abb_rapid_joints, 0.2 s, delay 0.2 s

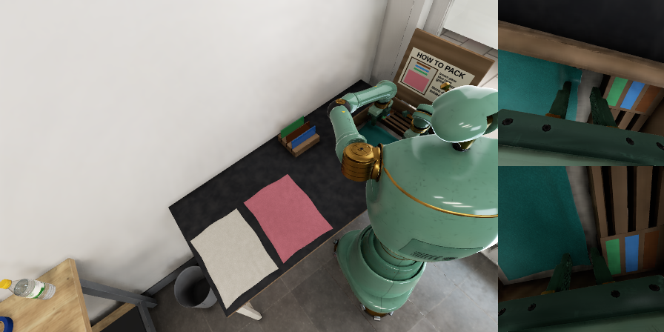R joints 86 17 -106 98 -130 87 13, 420 -36 45, 1 0 -100, 72 -69 1, 31. L joints 82 17 -94 66 107 -92 -56, 556 106 46, -1 0 -100, 72 -70 -1, 31. Torso joints 332. Base. Camera -453 355 1203, 50 26 -83, 19 -96 -19
T_ROB_R: MoveAbsJ [86.2,16.7,-105.9,98.1,-129.6,86.9,13.3], vmax, fine, tool0;
T_ROB_R: g_MoveTo 30.6;
T_ROB_L: MoveAbsJ [81.7,17.0,-93.9,66.4,107.1,-91.6,-55.7], vmax, fine, tool0;
T_ROB_L: g_MoveTo 31.1;
Set_torso [331.8];
Set_base [0.0,0.0,0.0];

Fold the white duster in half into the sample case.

T_ROB_R: MoveAbsJ [90.3,14.3,-103.5,103.7,-128.1,92.0,17.7], vmax, fine, tool0;
T_ROB_R: g_MoveTo 43.6;
T_ROB_L: MoveAbsJ [86.9,25.6,-95.3,81.0,111.2,-94.8,-48.9], vmax, fine, tool0;
T_ROB_L: g_MoveTo 44.1;
